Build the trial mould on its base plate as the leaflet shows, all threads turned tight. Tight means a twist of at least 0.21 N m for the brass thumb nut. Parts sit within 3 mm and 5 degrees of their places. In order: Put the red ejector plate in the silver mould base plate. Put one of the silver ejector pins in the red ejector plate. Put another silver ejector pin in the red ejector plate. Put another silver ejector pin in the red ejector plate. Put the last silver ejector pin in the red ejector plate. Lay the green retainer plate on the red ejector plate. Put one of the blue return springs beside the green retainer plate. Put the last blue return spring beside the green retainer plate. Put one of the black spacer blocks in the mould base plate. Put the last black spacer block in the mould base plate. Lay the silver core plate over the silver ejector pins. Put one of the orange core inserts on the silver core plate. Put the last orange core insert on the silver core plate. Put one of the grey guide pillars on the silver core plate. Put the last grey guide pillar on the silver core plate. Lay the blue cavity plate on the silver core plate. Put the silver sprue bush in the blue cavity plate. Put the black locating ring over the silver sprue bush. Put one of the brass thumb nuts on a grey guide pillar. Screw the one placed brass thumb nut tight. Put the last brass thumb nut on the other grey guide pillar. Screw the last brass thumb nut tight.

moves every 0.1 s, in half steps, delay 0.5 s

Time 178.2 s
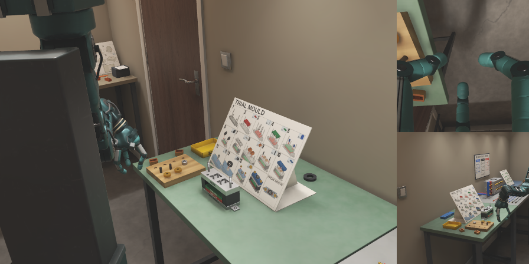C523 R420664559500600500401500511050t500466653i529517653m471517653e416610497

hold
B502500499
B510500497
B524500492
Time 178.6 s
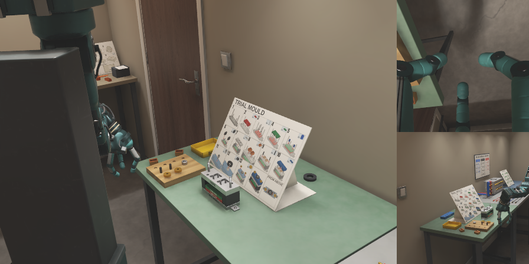C523 R417667560500600500401500514050t500466653i529517653m471517653e415609498

B539500487
B550499483
B556499481
B558499481
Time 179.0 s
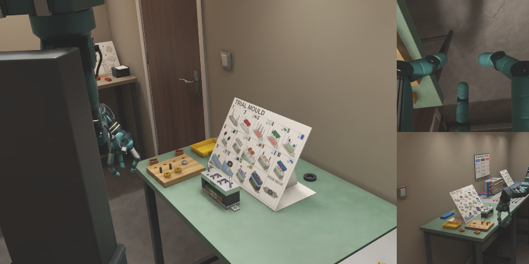C523 R417667560500600500401500514050t500466653i529517653m471517653e415609500

B556499482
B549499484
B537499488
B523500493
